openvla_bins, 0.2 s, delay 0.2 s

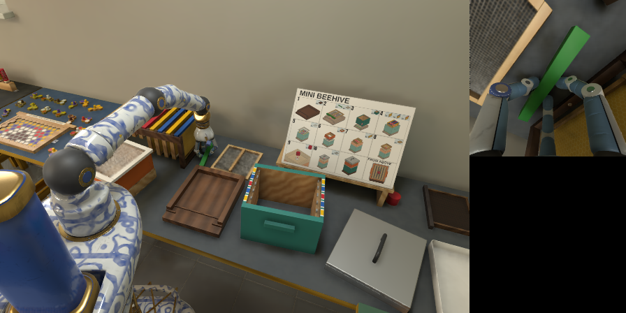R -138 -18 1411, 1 78 62, -98 -12 16, 30, tips 0 -24 147, 19 11 147, -19 12 147. Base. Camera 884, 0 -78 -62

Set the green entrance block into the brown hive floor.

128 128 128 128 128 128 18 128 134 126 123 125 125 135 124 125 128 128 128
